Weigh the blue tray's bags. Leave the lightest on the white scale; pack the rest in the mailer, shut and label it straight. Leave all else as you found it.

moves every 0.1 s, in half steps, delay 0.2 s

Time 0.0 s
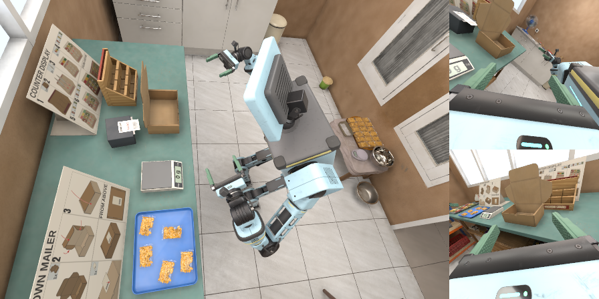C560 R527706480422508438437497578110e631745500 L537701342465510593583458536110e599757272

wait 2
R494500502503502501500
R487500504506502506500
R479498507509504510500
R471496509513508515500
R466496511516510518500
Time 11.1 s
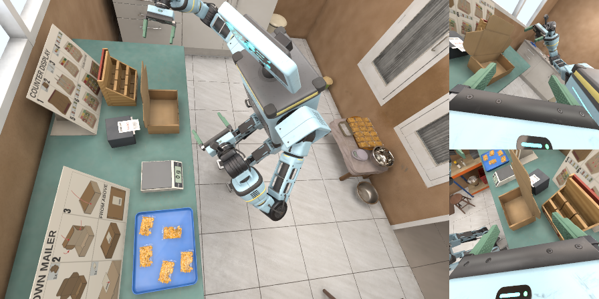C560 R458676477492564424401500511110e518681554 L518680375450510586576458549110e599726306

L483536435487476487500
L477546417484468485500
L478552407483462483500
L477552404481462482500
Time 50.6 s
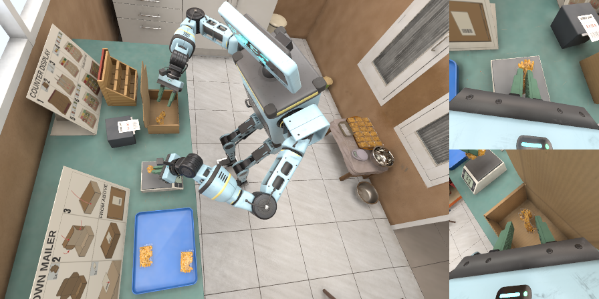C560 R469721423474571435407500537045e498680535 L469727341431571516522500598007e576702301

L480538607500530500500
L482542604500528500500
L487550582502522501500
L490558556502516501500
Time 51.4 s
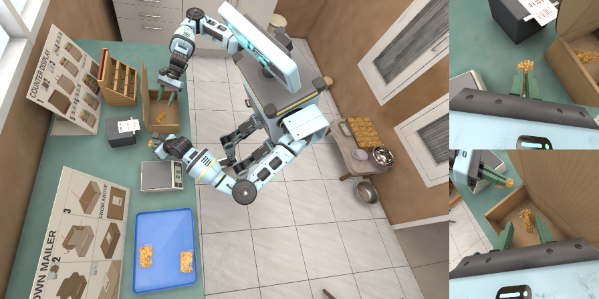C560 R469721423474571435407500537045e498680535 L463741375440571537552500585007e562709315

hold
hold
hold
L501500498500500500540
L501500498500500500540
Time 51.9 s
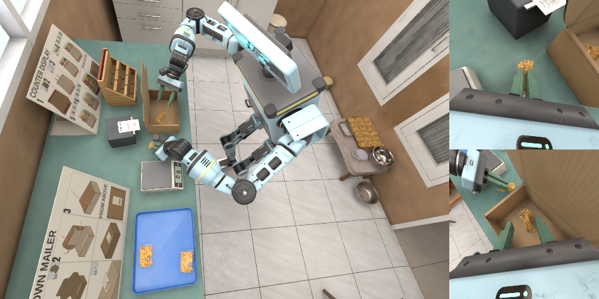C560 R469721423474571435407500537045e498680535 L463744375440571537552500585007e562711316

L500500500500500500540
L500500500500500500540
L500500500500500500535
hold
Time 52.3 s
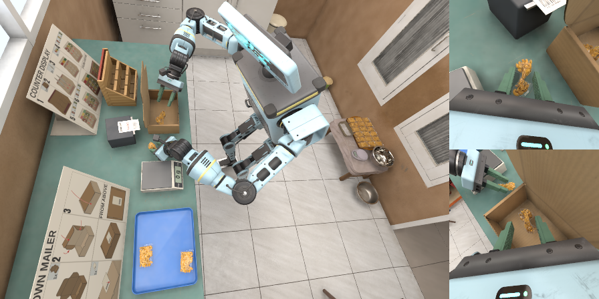C560 R469721423474571435407500537045e498680535 L463744375440571537552500585044e563711316

hold
hold
L500492500
L500480500e495484493
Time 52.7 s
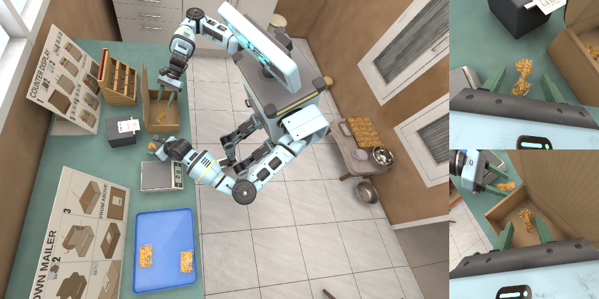C560 R469721423474571435407500537045e498680535 L463744375440571537552500585072e563711316

L500464500
L500452500
L500450500
L500460500
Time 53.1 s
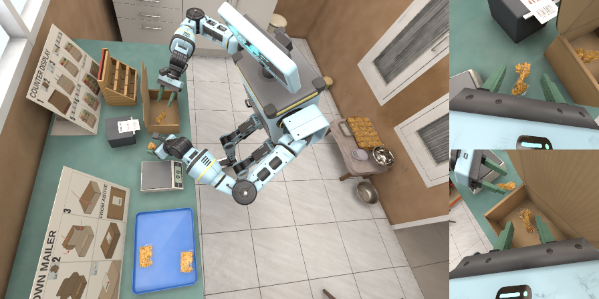C560 R469721423474571435407500537045e498680535 L463740375440571537552500585072e562708315

L499476502
L499490502
hold
hold
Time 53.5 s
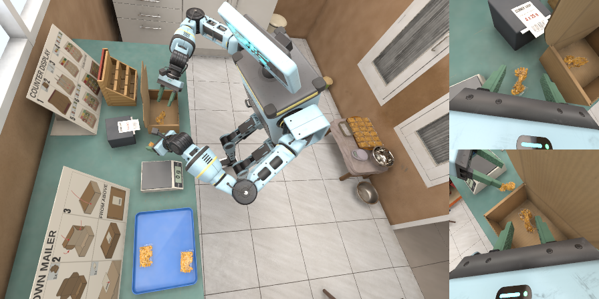C560 R469721423474571435407500537045e498680535 L463732375440571537552500585072e560705314

hold
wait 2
L503498474500492500536
L504496447500484500500
L508496417500476500500
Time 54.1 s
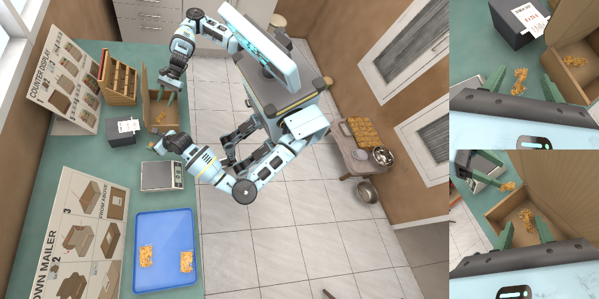C560 R469721423474571435407500537045e498680535 L463731375440571537552500585072e560704314

L510494395500468500500
L511494385500464500500
L512496384500464500500
L512498384500464500500e544492468
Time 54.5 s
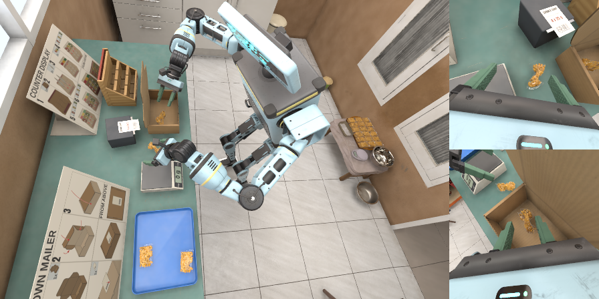C560 R469721423474571435407500537045e498680535 L465730359434571526536500593108e567704308

L512498381500464500500e540488470
L513500382500464500500e535488476
L513500382500464500500
L513500382500464500500
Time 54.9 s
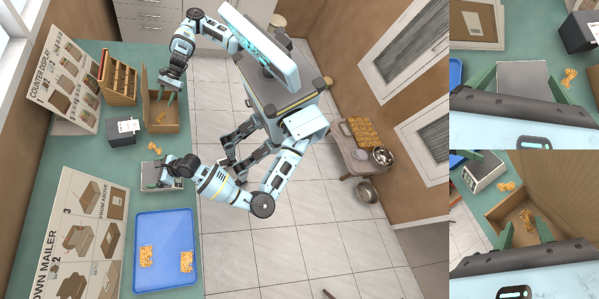C560 R469721423474571435407500537045e498680535 L467730336430571510513500599108e577702301

L513504382498464499500
L516502382498464499500
L516500382500462500500
L516498382500462500500
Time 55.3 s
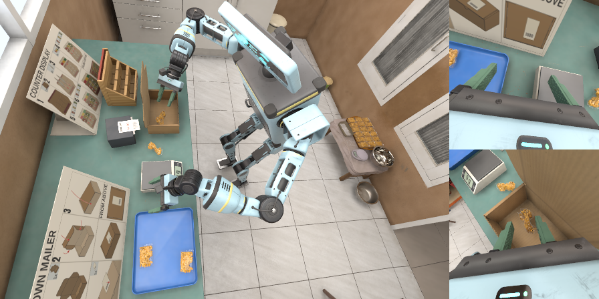C560 R469721423474571435407500537045e498680535 L470730307430571488483500598108e583701297

L516500385500464500500e503486493
L516500385500464500500
L516500392498466499500
L512500415498474499500
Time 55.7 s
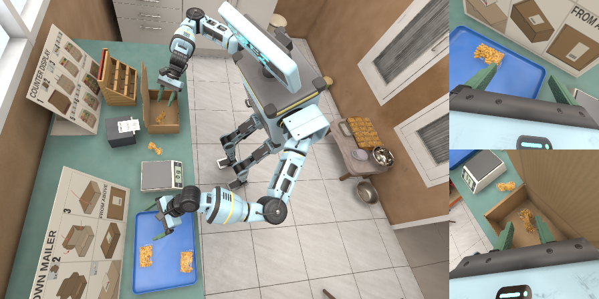C560 R469721423474571435407500537045e498680535 L474730281437571469456499590108e585699295

L509500441500482500500
L506500471499490502500
hold
hold
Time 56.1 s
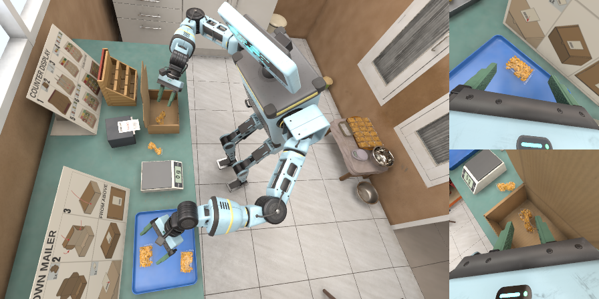C560 R469721423474571435407500537045e498680535 L477730263444571458440500580108e584698296

hold
L489514491
L480530484
L480546486
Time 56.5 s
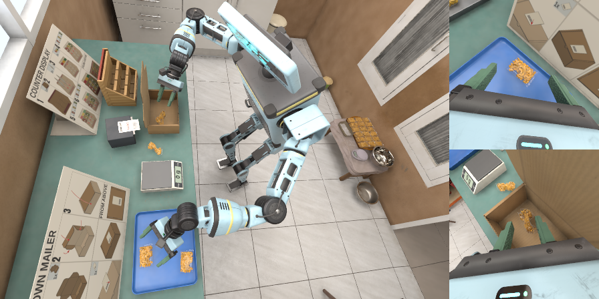C560 R469721423474571435407500537045e498680535 L477730261445571456438500578108e584698296

L488554490
L494552495
L498544499500500500460
L500526500500500500460
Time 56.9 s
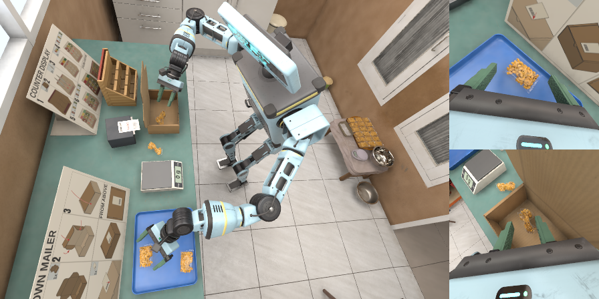C560 R469721423474571435407500537045e498680535 L473739258445571456438500578108e579701299

L500512500500500500460
L500502500500500500460
L500502500500500500490
L500500500500500500490
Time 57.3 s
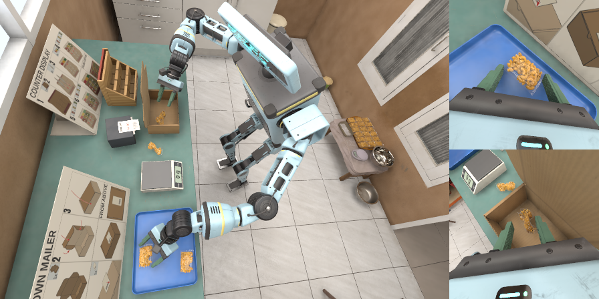C560 R469721423474571435407500537045e498680535 L473745258445571456438500578074e578703300

L500500500500500500490
L500500500500500500490
L500500500500500500490
L500500500500500500490
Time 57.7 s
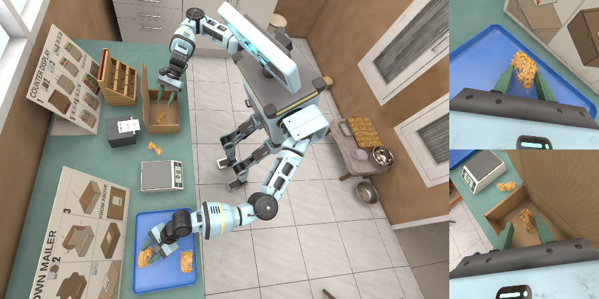C560 R469721423474571435407500537045e498680535 L473745258445571456438500578046e578703300

L500500500500500500490
L500500500500500500490
L500500500500500500490
L500500500500500500490
